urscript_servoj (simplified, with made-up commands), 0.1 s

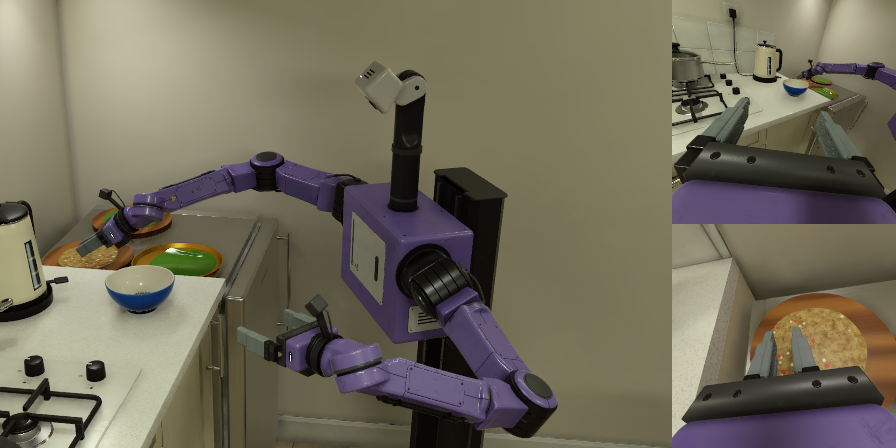R joints 98 64 73 80 35 49 49, 709 -495 64, 77 -30 -57, -36 -93 0, 24. L joints 152 113 49 111 128 75 -85, 449 344 246, 45 -89 -7, -89 -45 -5, 94. Torso joints 655. Base. Camera 759 1508 928, -32 -87 -38, -94 33 3
right: servoj([1.7108, 1.1137, 1.2722, 1.4049, 0.6050, 0.8593, 0.8583])
right: rq_move(190)
left: servoj([2.6500, 1.9660, 0.8568, 1.9440, 2.2366, 1.3103, -1.4779])
left: rq_move(0)
set_torso([0.655])
set_base([0.000, 0.000, 0.0000])

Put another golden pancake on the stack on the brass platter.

right: servoj([1.6654, 1.0658, 1.2723, 1.3224, 0.6196, 0.7875, 0.8820])
left: servoj([2.6499, 1.9664, 0.8567, 1.9442, 2.2369, 1.3112, -1.4784])
set_base([0.000, 0.000, -0.0005])
